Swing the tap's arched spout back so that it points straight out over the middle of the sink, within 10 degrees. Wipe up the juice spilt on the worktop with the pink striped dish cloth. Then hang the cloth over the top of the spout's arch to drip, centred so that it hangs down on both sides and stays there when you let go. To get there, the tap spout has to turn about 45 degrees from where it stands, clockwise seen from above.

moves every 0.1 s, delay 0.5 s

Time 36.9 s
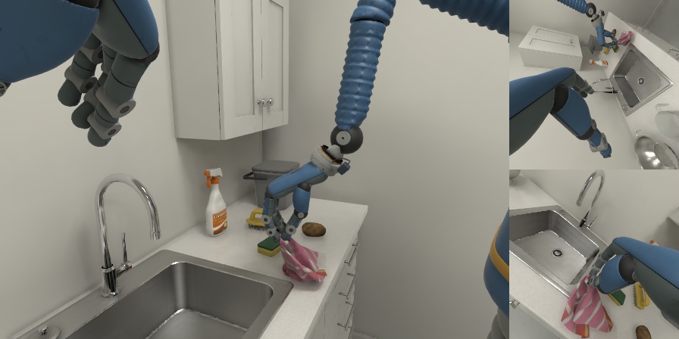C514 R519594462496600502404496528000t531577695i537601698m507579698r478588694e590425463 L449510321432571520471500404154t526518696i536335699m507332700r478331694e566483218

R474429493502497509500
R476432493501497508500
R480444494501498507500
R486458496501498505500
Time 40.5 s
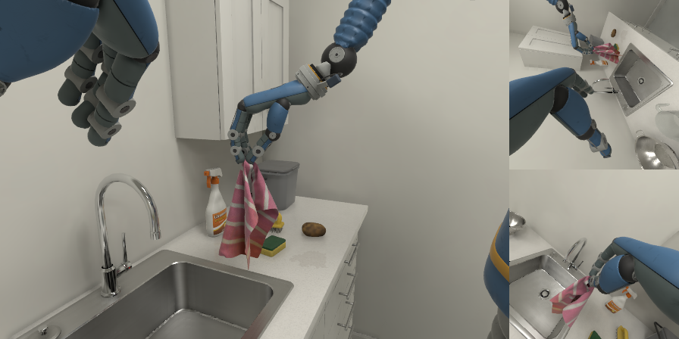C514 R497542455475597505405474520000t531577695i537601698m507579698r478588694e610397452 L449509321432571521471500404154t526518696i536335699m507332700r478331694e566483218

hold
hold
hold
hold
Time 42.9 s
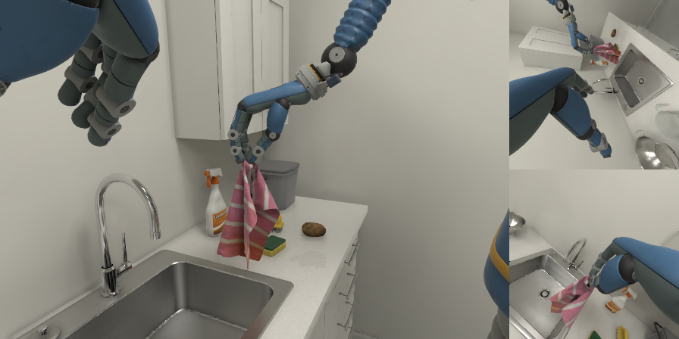C514 R497542455475597505405474520000t531577695i537601698m507579698r478588694e610397452 L449510321432571521471500404154t526518696i536335699m507332700r478331694e566483218

hold
hold
hold
hold
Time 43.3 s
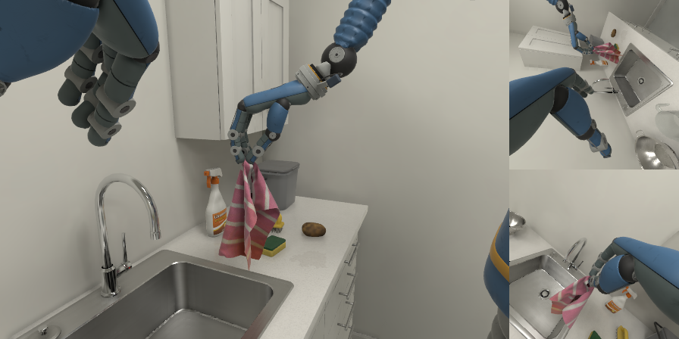C514 R497542455475597505405474520000t531577695i537601698m507579698r478588694e610397452 L449510321432571521471500404154t526518696i536335699m507332700r478331694e566483218

hold
hold
hold
hold
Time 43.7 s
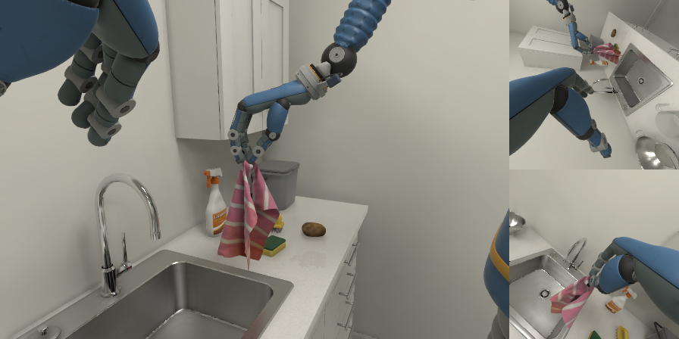C514 R497542455475597505405474520000t531577695i537601698m507579698r478588694e610397452 L449510321432571521471500404154t526518696i536335699m507332700r478331694e566483218

hold
hold
hold
hold
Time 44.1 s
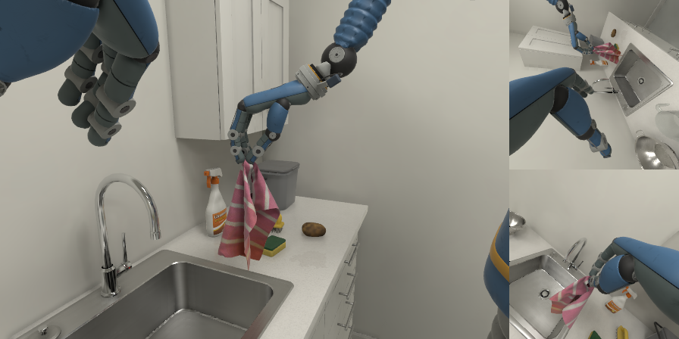C514 R497542455475597505405474520000t531577695i537601698m507579698r478588694e610397452 L449510321432571521471500404154t526518696i536335699m507332700r478331694e566483218

hold
hold
hold
hold
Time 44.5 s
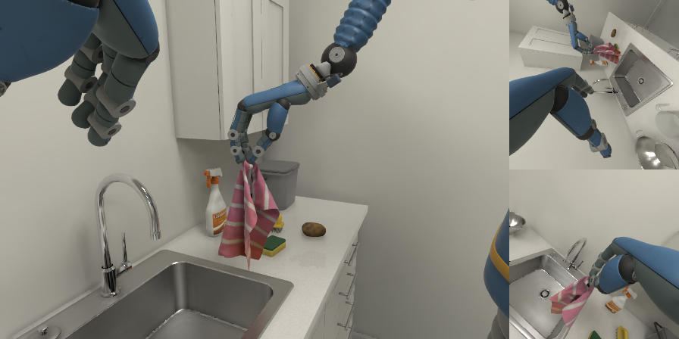C514 R497542455475597505405474520000t531577695i537601698m507579698r478588694e610397452 L449510321432571521471500404154t526518696i536335699m507332700r478331694e566483218

hold
hold
hold
hold
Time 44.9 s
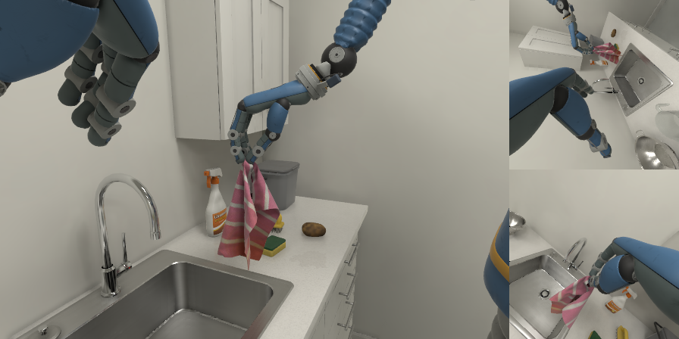C514 R497542455475597505405474520000t531577695i537601698m507579698r478588694e610397452 L449510321432571521471500404154t526518696i536335699m507332700r478331694e566483218

hold
hold
hold
hold
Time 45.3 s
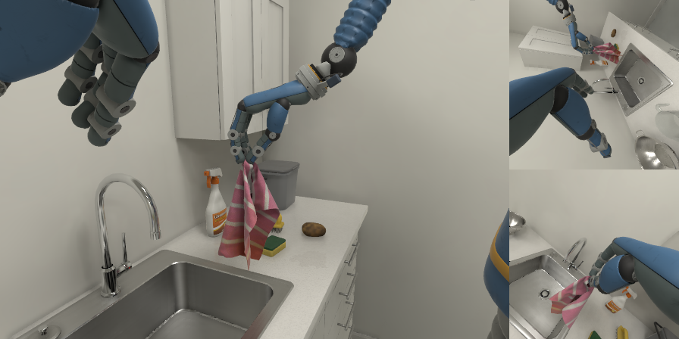C514 R497542455475597505405474520000t531577695i537601698m507579698r478588694e610397452 L449510321432571521471500404154t526518696i536335699m507332700r478331694e566483218

hold
hold
hold
hold
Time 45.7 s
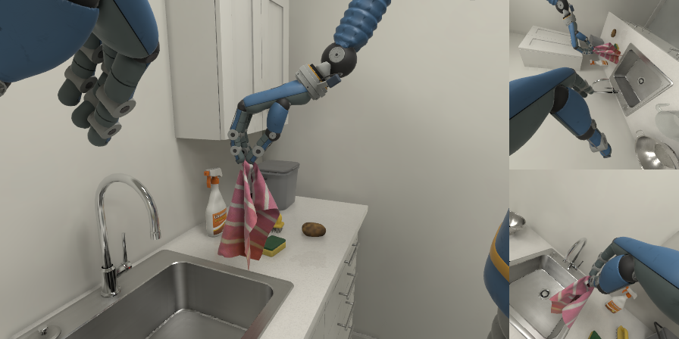C514 R497542455475597505405474520000t531577695i537601698m507579698r478588694e610397452 L449510321432571521471500404154t526518696i536335699m507332700r478331694e566483218

hold
hold
hold
hold
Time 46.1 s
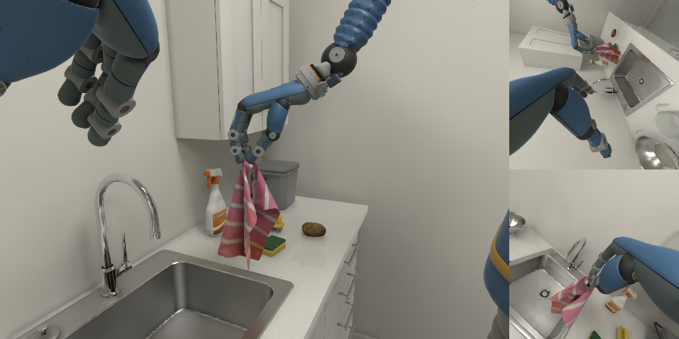C514 R497542455475597505405474520000t531577695i537601698m507579698r478588694e610397452 L449510321432571521471500404154t526518696i536335699m507332700r478331694e566483218

hold
hold
hold
hold
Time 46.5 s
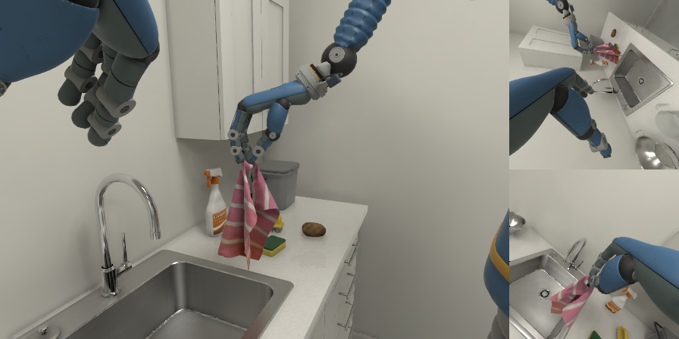C514 R497542455475597505405474520000t531577695i537601698m507579698r478588694e610397452 L449510321432571521471500404154t526518696i536335699m507332700r478331694e566483218

hold
hold
hold
hold
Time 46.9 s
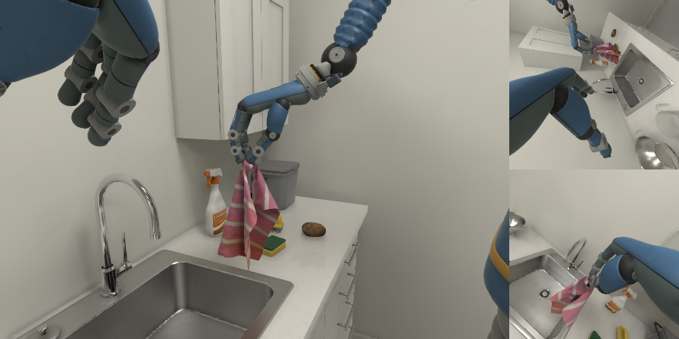C514 R497542455475597505405474520000t531577695i537601698m507579698r478588694e610397452 L449510321432571521471500404154t526518696i536335699m507332700r478331694e566483218

hold
hold
R499496497500500502500
R494492491500499504500
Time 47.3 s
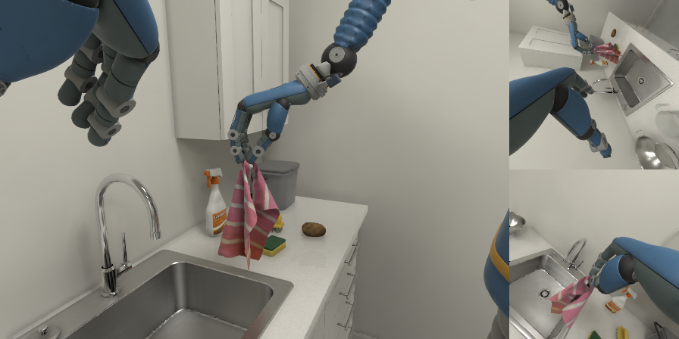C514 R497542455475597505405474520000t531577695i537601698m507579698r478588694e610397452 L449510321432571521471500404154t526518696i536335699m507332700r478331694e566483218

R485486481501498508500e491508500
R477481471502497512500e489512505
R469475463502496515500e486516513
R464472457503495518500e482520513
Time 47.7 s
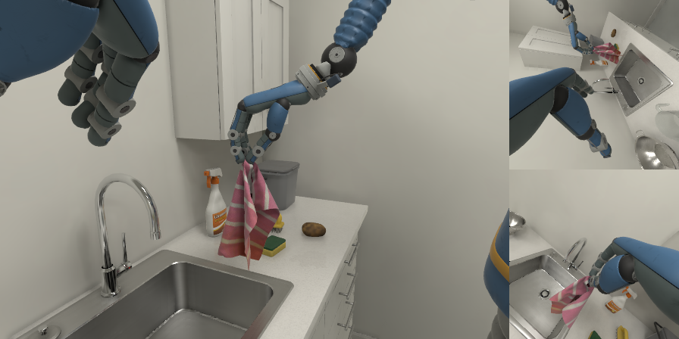C514 R497542455475597505405474520000t531577695i537601698m507579698r478588694e610397452 L449510321432571521471500404154t526518696i536335699m507332700r478331694e566483218

R461469454502495519500e479525518
R460469454502494520500e476528512
R459469453502494520500e474533513
R458470454502494520500e471537511
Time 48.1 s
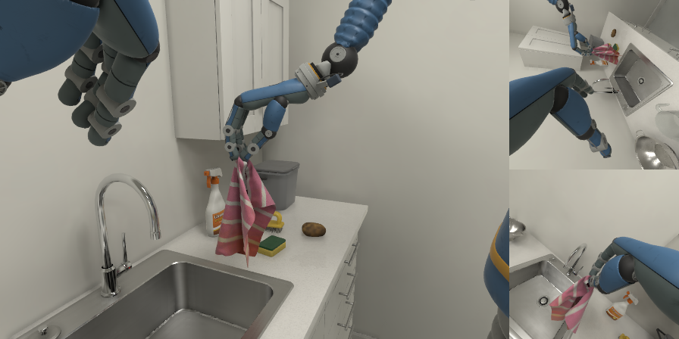C514 R491538449466594506408466517000t531577695i537601698m507579698r478588694e608399453 L449509321432571521471500404154t526518696i536335699m507332700r478331694e566483218

R455473456501494518500e469543514
R450475461501495517500e467548511
R444481467500496513500e466554512
R438486474500497510500e466557508
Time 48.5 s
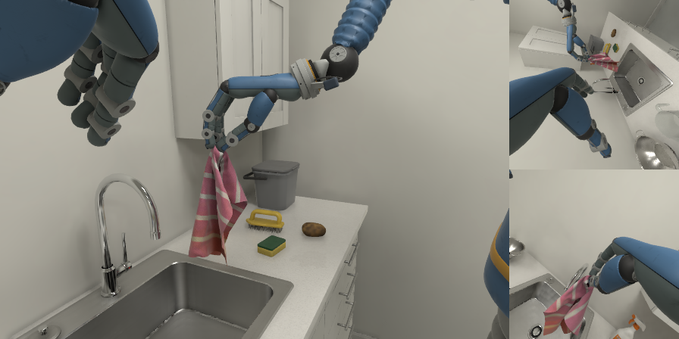C514 R478529434448585507415448511000t531577695i537601698m507579698r478588694e603405456 L449510321432571521471500404154t526518696i536335699m507332700r478331694e566483218

R434491483e467561508
R432494492e468564505
R434496503e472561501
R438496514e475558497
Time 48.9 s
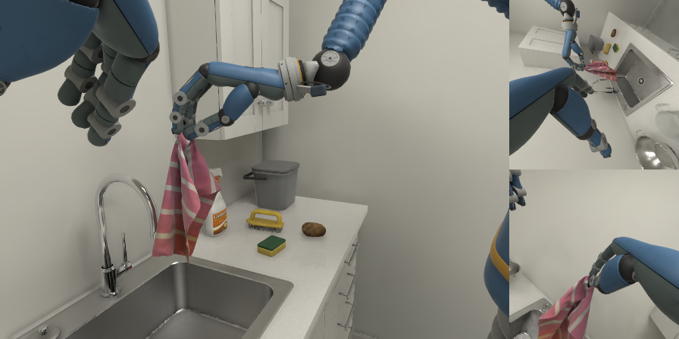C514 R462520420433574506426433505000t531577695i537601698m507579698r478588694e594416459 L449509321432571520471500404154t526518696i536335699m507332700r478331694e566483218

R445496526
R451496534
R459497542
R467497547
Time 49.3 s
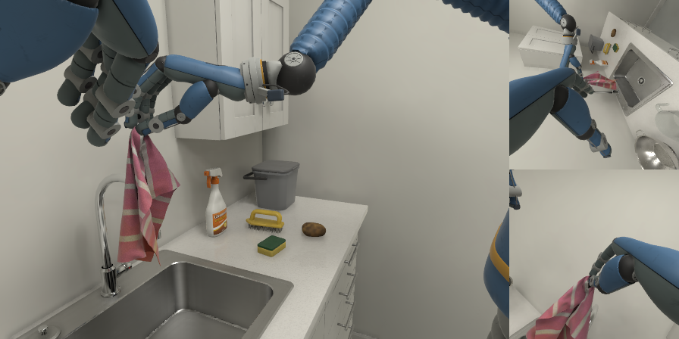C514 R440518413430572506429430504000t531577695i537601698m507579698r478588694e586432460 L449510321432571520471500404154t526518696i536335699m507332700r478331694e566483218

R483498550
R499499551
R514500550
R521503549499501501500e507506535
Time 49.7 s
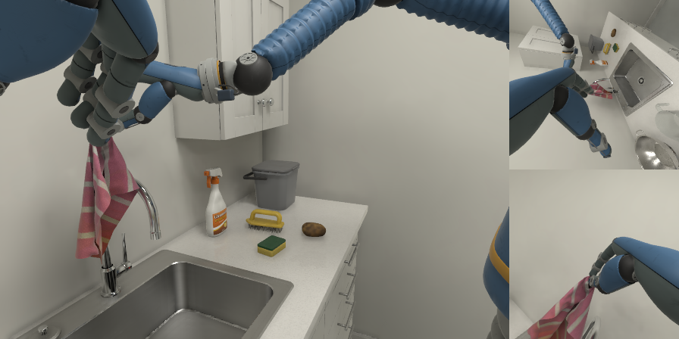C514 R421518420430572505429430504000t531577695i537601698m507579699r478588694e581444460 L449509321432571520471500404154t526518696i536335699m507332700r478331694e566484218

R524506546499502499500e508504532
R523510545499503497500e507503525
R522514543500503496500e505501517
R522519541500504496500e504501512
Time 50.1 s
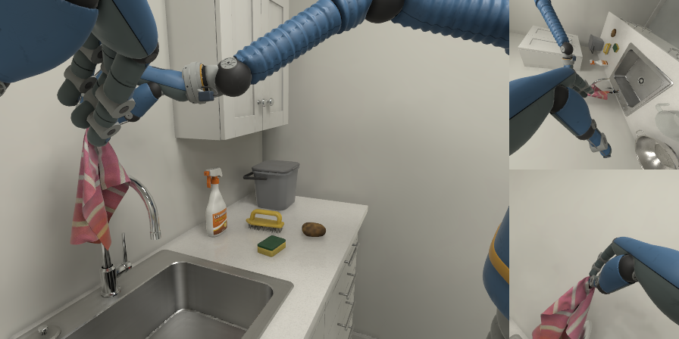C514 R414518435429570504430429504000t531577695i537601698m507579699r478588694e582447468 L449510321432571521471500404154t526518696i536335699m507332700r478331694e566484218

R521523539500504496500e502505510
R520527537499504496500
R518532534500504495500
R517536530500505495500
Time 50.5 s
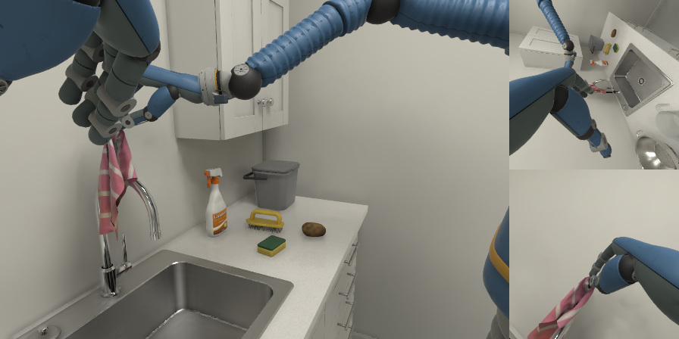C514 R421520449429570505430429506000t531577695i537601698m507579699r478588694e585445480 L449509321432571521471500404154t526518696i536335699m507332700r478331694e566484218

R514539524500505495500
R511543519500505495500
R508545513500504495500
R506544508500504496500
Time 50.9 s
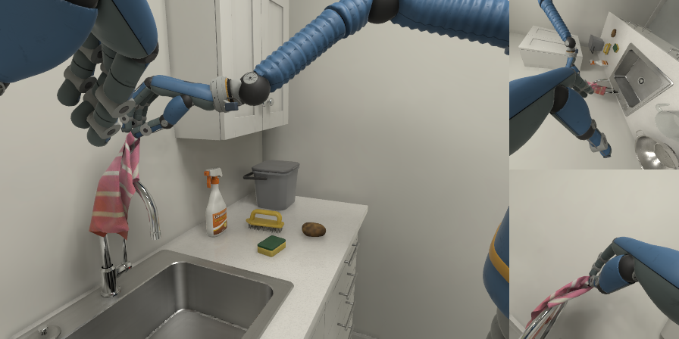C514 R427528461432573507428432509000t531577695i537601698m507579698r478588694e588445485 L449510321432571521471500404154t526518696i536335699m507332700r478331694e566484218

R505537505500504497500
R504528503500503498500
R503516502
hold
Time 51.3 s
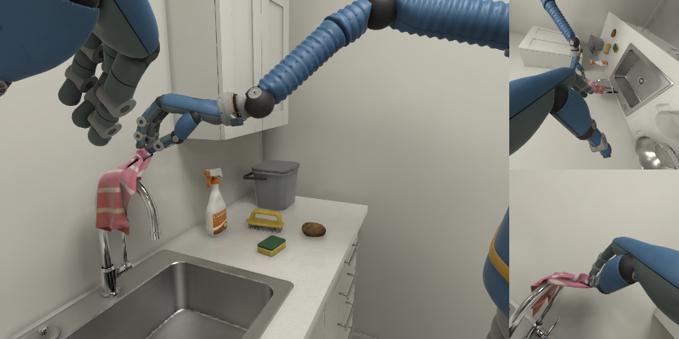C514 R431543469437577510424436513000t531577695i537601698m507579698r478588694e586450486 L449509321432571521471500404154t526518696i536335699m507332700r478331694e566484218

hold
hold
hold
hold
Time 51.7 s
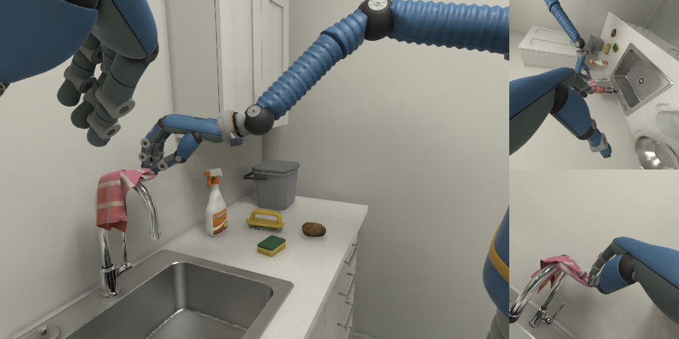C514 R431553470439578512423438516000t531577695i537601698m507579698r478588694e584456484 L449510321432571520471500404154t526518696i536335699m507332700r478331694e566484218

hold
R503499501
hold
hold
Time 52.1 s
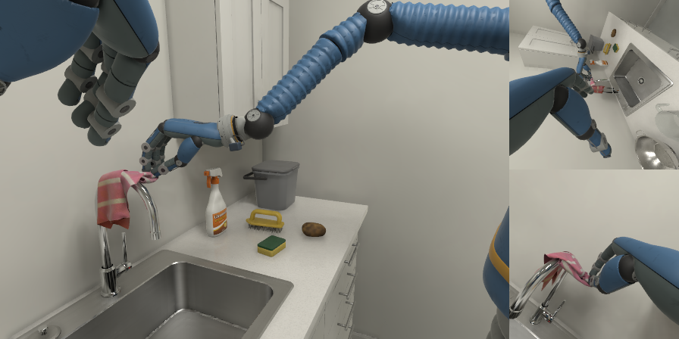C514 R431554470439579512423438516000t531577695i537601698m507579698r478588694e584457484 L449509321432571521471500404154t526518696i536335699m507332700r478331694e566484218

R503498501
hold
hold
hold
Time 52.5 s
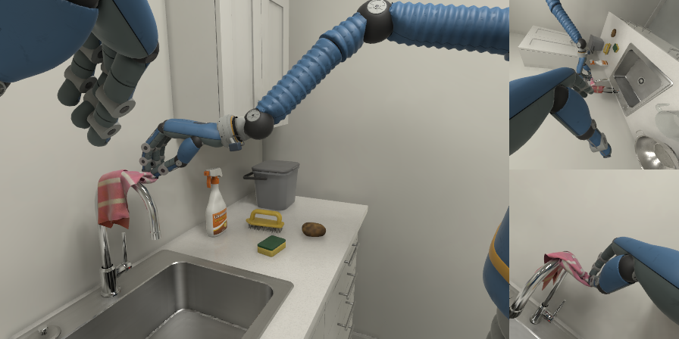C514 R431554470440579512423438516000t531577695i537601698m507579698r478588694e584457484 L449510321432571521471500404154t526518696i536335699m507332700r478331694e566484218

hold
hold
hold
hold
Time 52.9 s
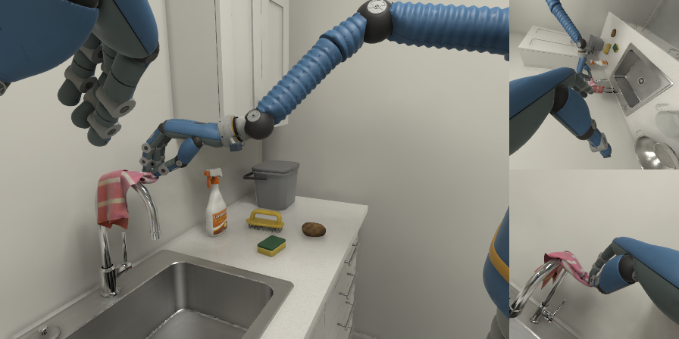C514 R432554470440579512423438516000t531577695i537601698m507579698r478588694e584457484 L449509321432571521471500404154t526518696i536335699m507332700r478331694e566484218

hold
hold
hold
hold
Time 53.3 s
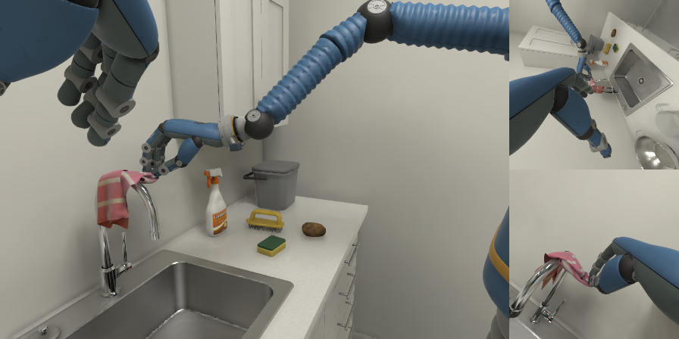C514 R432554470440579512423438516000t531577695i537601698m507579698r478588694e584457484 L449510321432571521471500404154t526518696i536335699m507332700r478331694e566484218

hold
hold
hold
hold
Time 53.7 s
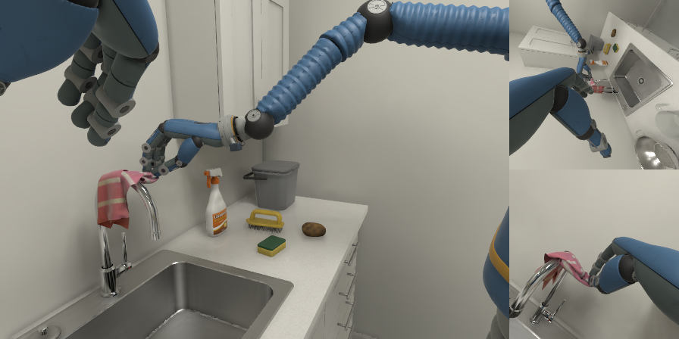C514 R432554470440579512423438516000t531577695i537601698m507579698r478588694e584457484 L449510321432571521471500404154t526518696i536335699m507332700r478331694e566484218

hold
hold
hold
Rt498516493i499492498m501494497r500501500
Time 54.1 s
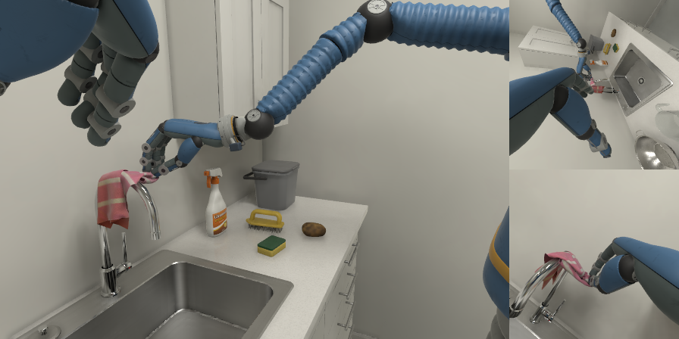C514 R432554470440579512423438516000t531577695i537601698m507579698r478588694e584457484 L449510321432571521471500404154t526518696i536335699m507332700r478331694e566484218

Rt497502497i499497499m500504499r500507500
Rt496478502i500504501m500514500r500511500
Rt496469503i500508501m500530501r500518500
Rt495465505i500508502m500528502r500516500
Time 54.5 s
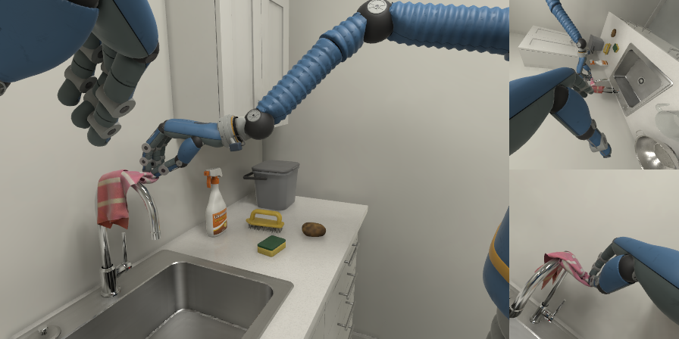C514 R432554470440579512423438516000t531577695i537601698m507579698r478588694e584457484 L449510321432571521471500404154t526518696i536335699m507332700r478331694e566484218

Rt498479502i500505501m500516501
Rt499491500m500504500
Rt500498500
hold
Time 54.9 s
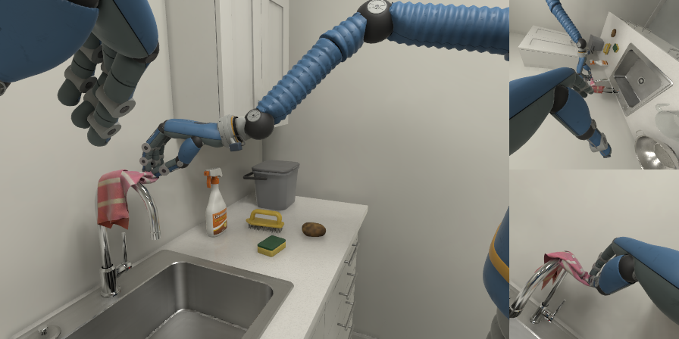C514 R432554470440579512423438516004t529566695i537603699m507589698r478598694e584457484 L449510321432571521471500404154t526518696i536335699m507332700r478331694e566484218

hold
R504497501t500495500i500505500m500505500r500505500
R508494503t500488500i500512500m500512500r500513500
R515489504i500511500e503497506
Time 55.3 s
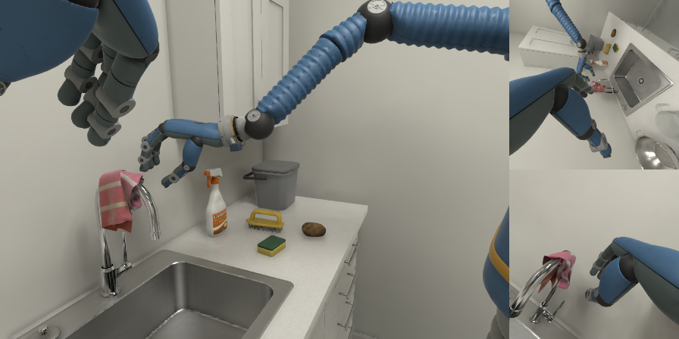C514 R432554471440579513423438516045t526540698i537610700m507611699r478611694e584457484 L449509321432571521471500404154t526518696i536335699m507332700r478331694e566484218

R525483506t500493500
R533478507
R540476506
R544475504
